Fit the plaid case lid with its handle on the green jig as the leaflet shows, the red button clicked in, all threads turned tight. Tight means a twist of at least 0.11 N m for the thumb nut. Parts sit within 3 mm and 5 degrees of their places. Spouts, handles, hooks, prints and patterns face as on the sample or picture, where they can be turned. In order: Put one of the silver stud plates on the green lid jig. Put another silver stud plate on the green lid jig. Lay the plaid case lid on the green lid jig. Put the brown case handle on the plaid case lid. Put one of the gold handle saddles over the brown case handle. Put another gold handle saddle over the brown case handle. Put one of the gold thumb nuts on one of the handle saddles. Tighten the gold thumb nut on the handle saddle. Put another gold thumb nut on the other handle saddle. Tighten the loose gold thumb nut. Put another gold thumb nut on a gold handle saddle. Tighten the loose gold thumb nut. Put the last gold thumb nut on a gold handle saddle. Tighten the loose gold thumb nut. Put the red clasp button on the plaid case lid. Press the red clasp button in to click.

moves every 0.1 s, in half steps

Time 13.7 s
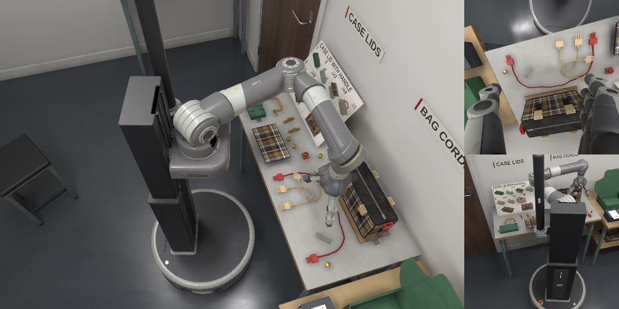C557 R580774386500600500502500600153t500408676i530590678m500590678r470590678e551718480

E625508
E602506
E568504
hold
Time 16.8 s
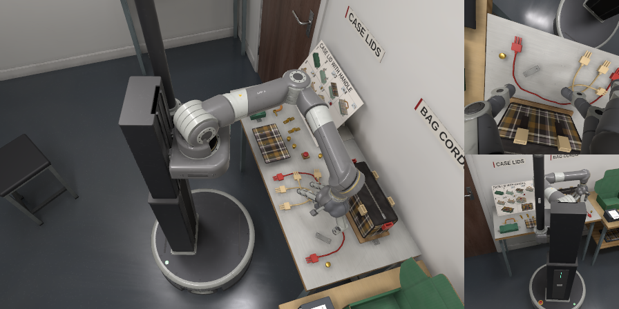C557 R584797377500600500450500587087t500437676i530625657m500547678r470625657e555726472

R508544484500472498500t500509500m500490500
R506544482498470500500t500510500m500495500e506528482
R508544482498470500500t500510500m500497500
R508544484500472500500t500511500m500498500
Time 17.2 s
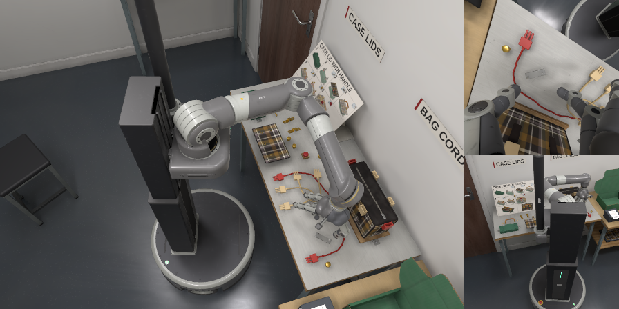C557 R586808373499600500432500573069t500448676i530625657m500540678r470625657e557731468

R506542484500472498500t500512500
R506542484500474498500t500501500i500499501m500496500r500499501
R506534488500478500500t500501500i500494505m500494499r500494505
R504528492500484500500t500501500i500500501m500499500r500500501
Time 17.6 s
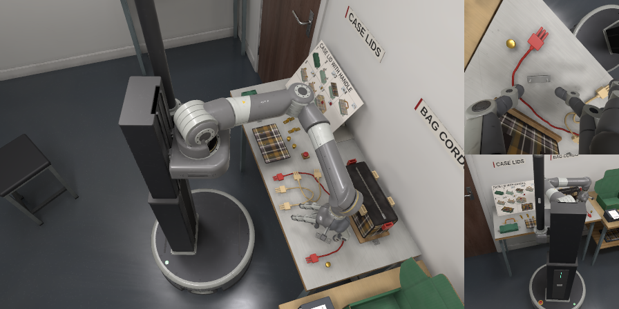C557 R587816370500600501419499559059t500453676i530622659m500536678r470622659e558734464

R502522492498486498500t500505499i500498502m500497499r500498502
R502520492498486500500t500504500i500503497m500503500r500503497
R502514494500490500500t500502500i500501499m500500499r500501499e500514494
Rt500502501i500502498m500503501r500502498
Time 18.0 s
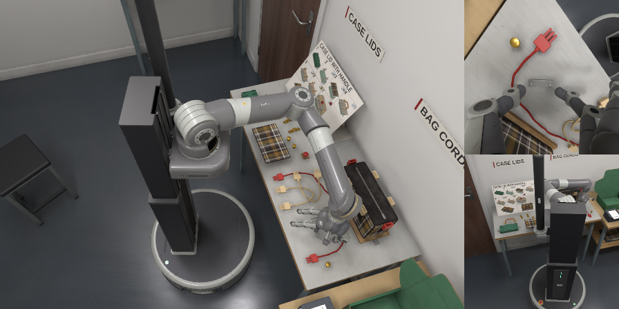C557 R587820369500600500414500551056t500457676i530623658m500536677r470623658e558737462

R500502500t500502500
hold
R500500500m500501500
R502510502
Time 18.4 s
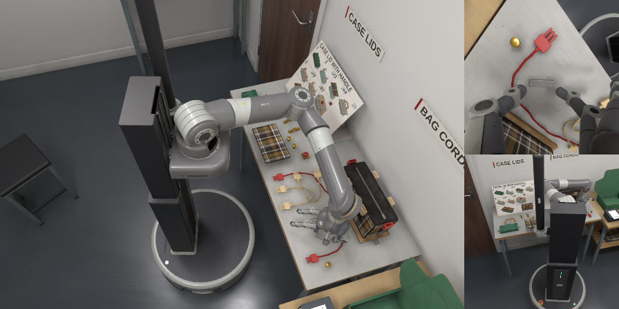C557 R588820369500600500414500552057t500459676i530624657m500539678r470624657e558737462

R504528504
R504538504500498500500
R504536502
R500524502
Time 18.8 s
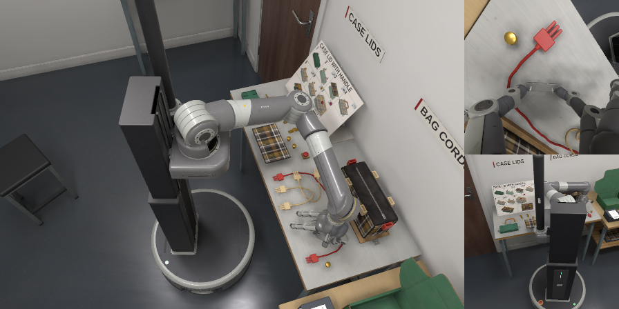C557 R588827370500600500414500551057t500459676i530624657m500539678r470624657e557741462

hold
R500500500
hold
Rm500499500
Rt500505500m500495500
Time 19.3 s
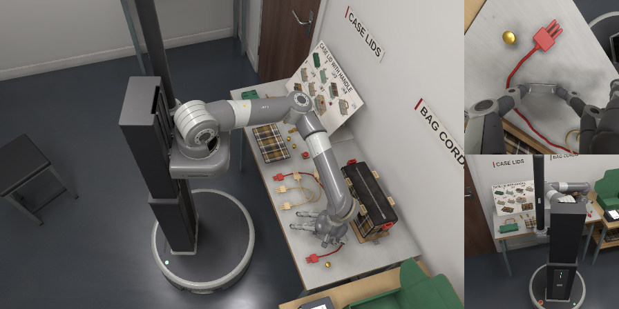C557 R588828370500600500414500551057t500459676i530624657m500539678r470624657e557742462

hold
Rt500505500m500495500
Rt500505500m500495500
Rt500501500m500499500
Rt500503499i500497503m500494498r500497503
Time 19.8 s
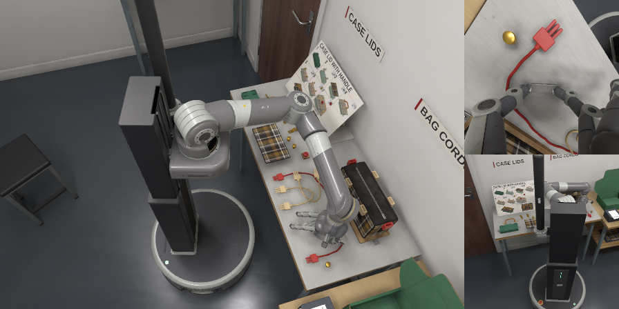C557 R588828370500600500414500551048t500463676i530624657m500534678r470624657e557742462

Ri500494505r500494505
Rt500504499i500493506m500494499r500493506
Ri500492506r500492506
Ri500492506r500492506
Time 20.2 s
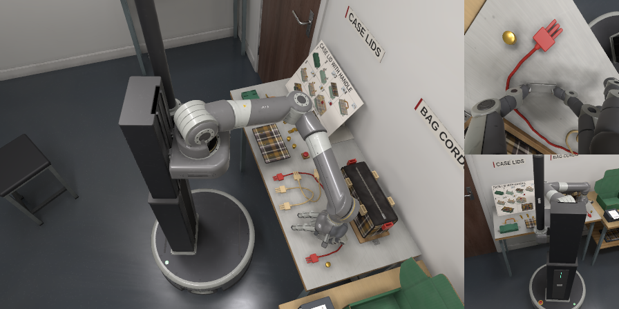C557 R588828370500600500414500551047t500463676i530616664m500533678r470616664e557742462

Ri500492506r500492506
R500492500
R500478500
R500468500e502484504
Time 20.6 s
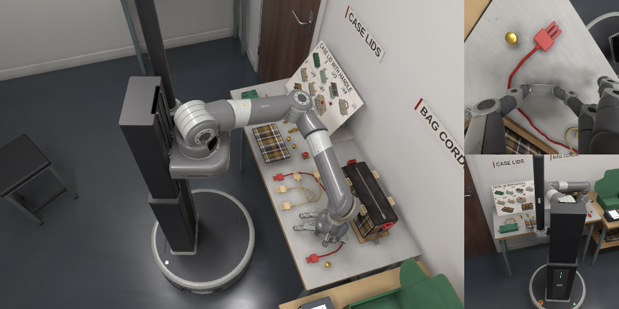C557 R588825370500600500414500551047t500463676i530610669m500533678r470610669e557741462

R500464500
R500474500
R500488500
hold
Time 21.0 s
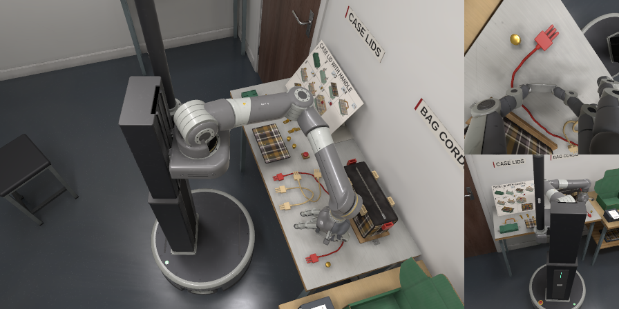C557 R588821370500600500414500551047t500463676i530609669m500533678r470609669e558737463

hold
R490498524500482500500
R481494550500464500500
R473490575500448500500e469480571
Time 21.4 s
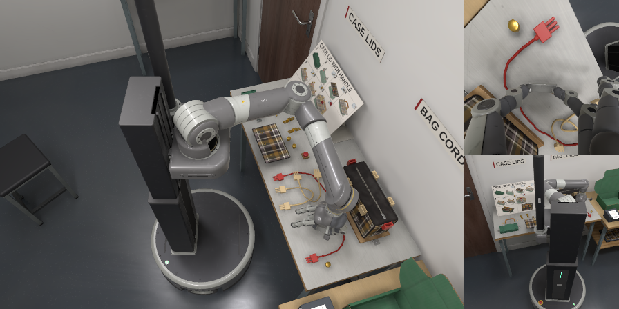C557 R586820375500600500408500539047t500463676i530609669m500533678r470609669e556735468

R468490589500438500500
R466492593500434500500
R466492595500432502500
R466492595500432502500e443468575
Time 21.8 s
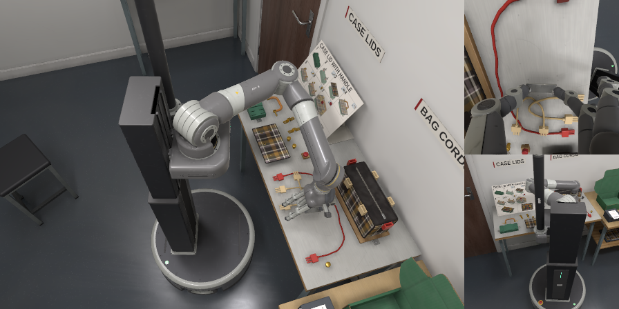C557 R578818398501600499402501482047t500463676i530609669m500533678r470609669e545729487

R466492593500432502500e437470573
R466492595502434502500e433472569
R466492595502434502500e429466565
R466494595500432502500e423464561
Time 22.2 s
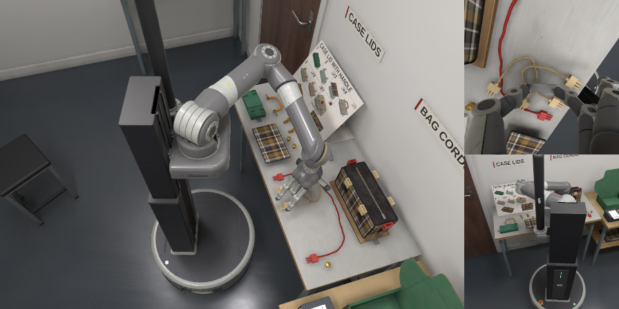C557 R570816419500600500424500436047t500463676i530609669m500533678r470609669e530722503

R466496593500432502500e419470558
R468494593502434502500e417470552
R468494593502434500500
R466496593502434500500
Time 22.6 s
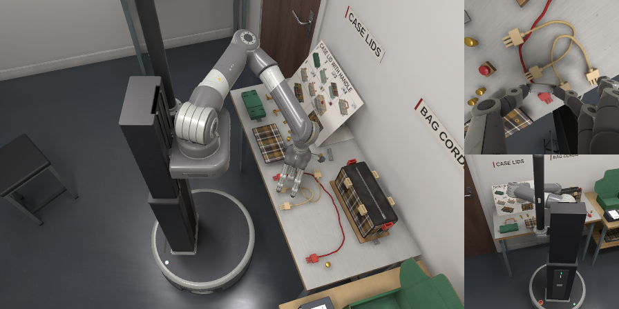C557 R563815440501600500466500406047t500463676i530609669m500533678r470609669e510716515

R466496595500434502500
R466496593500432502500e405476530
R466496595502432502500
R466498593502434500500
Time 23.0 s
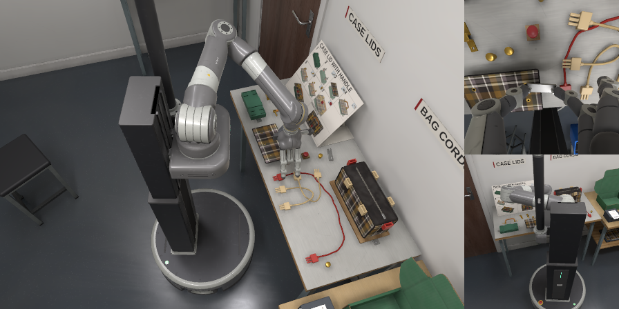C557 R555815461500600500518500402047t500463676i530609669m500533678r470609669e489710521

R466498593502434500500
R466498593500434500500e414480506
R466498595500434500500e416482502
R466500595502434502500e428480497
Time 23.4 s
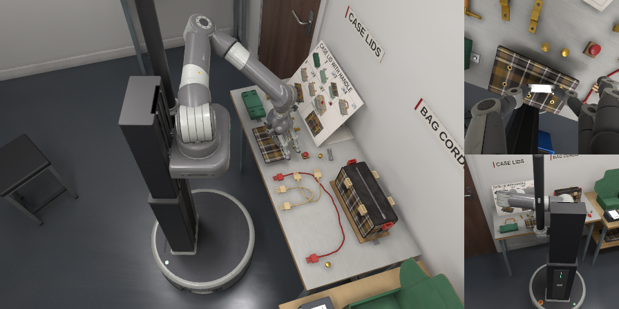C557 R547814482500600500565500424047t500463676i530609669m500533678r470609669e469704523

R466500591502434502500
R468498593500432500500
R466498593500434500500e456460487
R466500593500434502500e482432482
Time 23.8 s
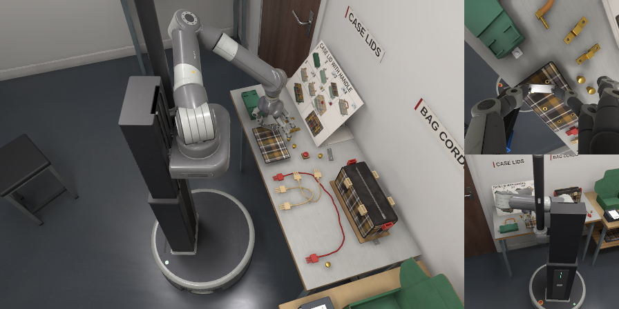C557 R539814503500600500594500467047t500463676i530609669m500533678r470609669e456698521

R466502593502434500500e500418478
R468502593502434500500e516416476
R468500589500438500500e528426475
R475498570500450500500e526446480
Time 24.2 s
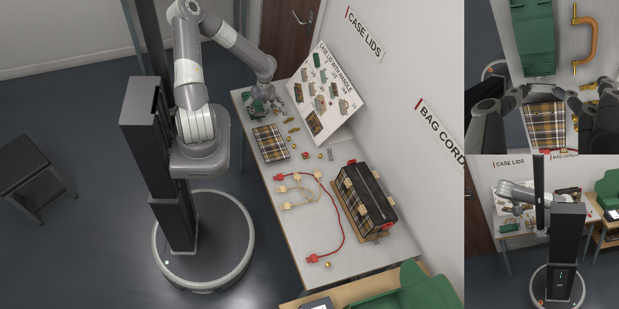C557 R532815523500600500599500515047t500463676i530609669m500533678r470609669e459681516

R483498548502466500500e522466486
R490500524502482500500e514484494
Re506494498
R500500498
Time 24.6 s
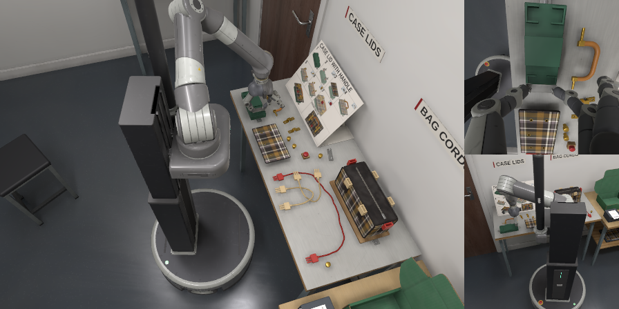C557 R531815528500600500596500527047t500463676i530609669m500533678r470609669e462676514

hold
hold
hold
R498506504494500494500e486508502
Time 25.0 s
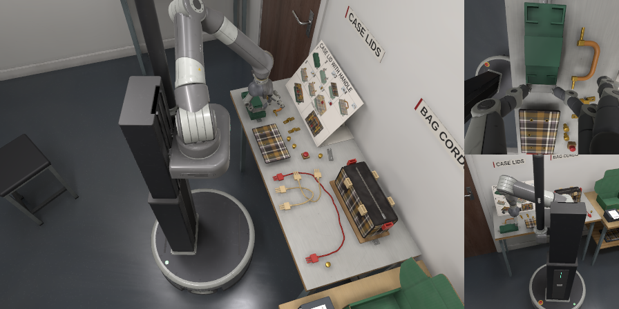C557 R531815527501600500596499527047t500463676i530609669m500533678r470609669e462676514

R494514510486500488500e474518506
R492516512486500486500e468524507
R494514512490500488500e470524507
R498510506494500492500e486514504
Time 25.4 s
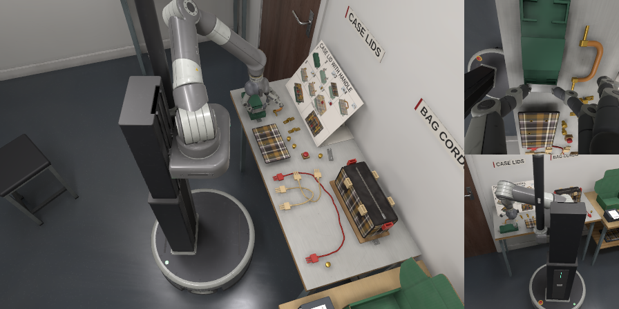C557 R530818530509599491596493527047t500463676i530609669m500533678r470609669e456681515

R500508502e504500500
R498506500e514492498
Re512490498
R496500500e512490498
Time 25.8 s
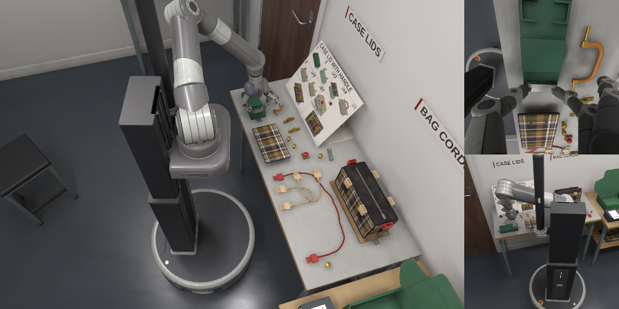C557 R530819530510599490596493527047t500463676i530609669m500533678r470609669e457680515

Re516490498
R502502498506498504500
R502504496512498508500
R504504494512500512500
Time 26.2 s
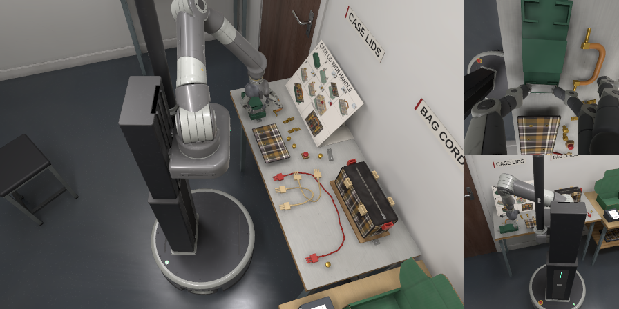C557 R530820529506600496596495528047t500463676i530609669m500534678r470609669e464676514

R506504494512500512500
R504502496508500510500
R502500498502500506500
R500500500
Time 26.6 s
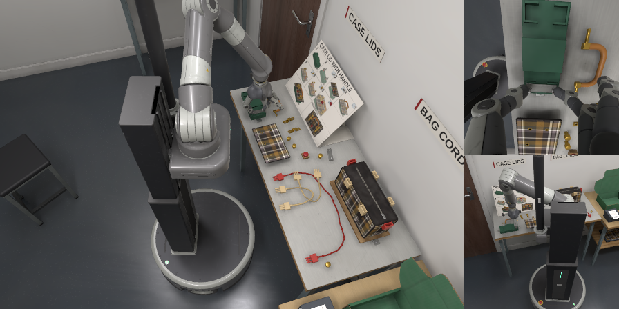C557 R530821529500600500596500528047t500463676i530609669m500534678r470609669e473672512

hold
hold
R500494500
R500486500
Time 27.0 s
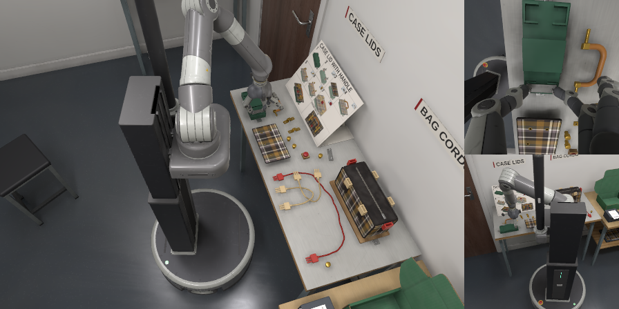C557 R530820529500600500596500527047t500463676i530609669m500534678r470609669e473672512

R500482500
R500484498
hold
hold
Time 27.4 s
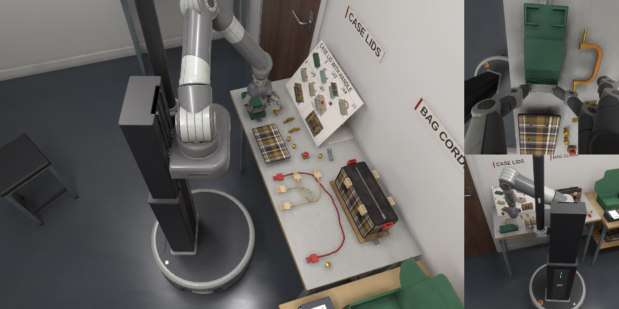C557 R530818529500600500596500527047t500463676i530609669m500534678r470609669e472670511

hold
R500500502494500494500
R498502504488500488500
R494502504486500488500
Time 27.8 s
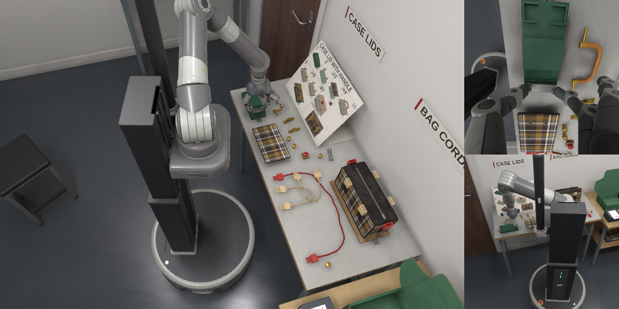C557 R530818529506600494596496527047t500463676i530609669m500534678r470609669e467673512

R496502504488500490500
R500506502494500492500
R500508500e496506502
R498504500e510496498
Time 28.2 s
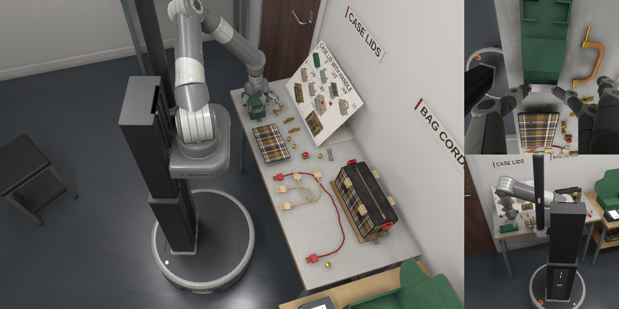C557 R530819530510599490596493527047t500463676i530609669m500534678r470609669e461677514

Re512490496
R498502500
R498502500
R500504498506500504500
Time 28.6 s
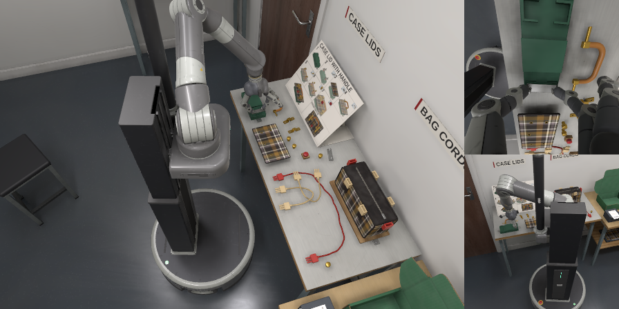C557 R529820530510599490596493528047t500463676i530609669m500534678r470609669e462676514

R502504496512500508500
R504504494514500512500
R504504494512500512500
R504502496506500510500
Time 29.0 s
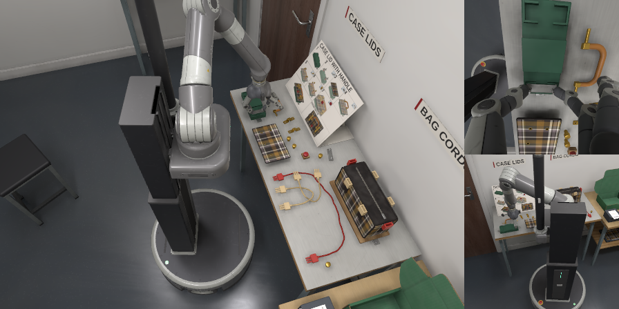C557 R530821529502600500596498527047t500463676i530609669m500534678r470609669e474671511

R502500498
R502500500500500502500
hold
hold
Rt500502500m500495499
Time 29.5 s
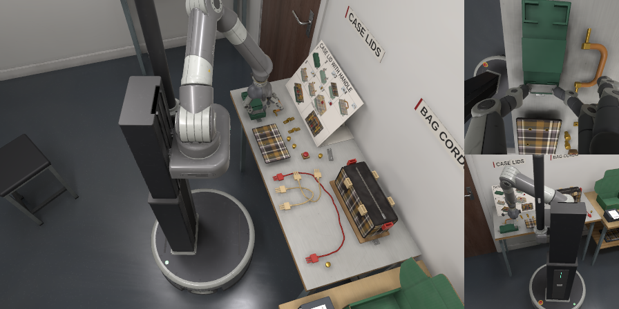C557 R530821529500600500596500527047t500463676i530609669m500533678r470609669e477671511

Rt500501500m500498500
Rt500499500m500501500
Rt500498500m500503500
Rt500497500m500504500
